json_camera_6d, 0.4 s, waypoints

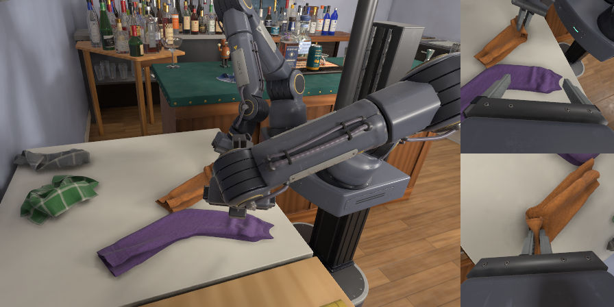R -38 60 903, -46 82 33, -85 -30 -44, 10. L 19 106 655, 2 32 95, 100 8 -5, 110. Base. Camera 1301, 4 -87 -49
{"right": {"position": [-0.038, 0.060, 0.903], "rotation": [0.260, 0.483, -0.836, -0.847, -0.302, -0.438], "gripper": 0.010}, "left": {"position": [0.019, 0.106, 0.655], "rotation": [0.095, -0.944, 0.315, 0.995, 0.083, -0.049], "gripper": 0.110}, "base": [0.000, 0.000, 0.000]}

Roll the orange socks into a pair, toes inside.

{"right": {"position": [-0.033, 0.060, 0.906], "rotation": [0.260, 0.488, -0.833, -0.850, -0.293, -0.437], "gripper": 0.005}, "left": {"position": [0.020, 0.106, 0.655], "rotation": [0.095, -0.944, 0.315, 0.995, 0.083, -0.049], "gripper": 0.110}, "base": [0.000, 0.000, 0.000]}
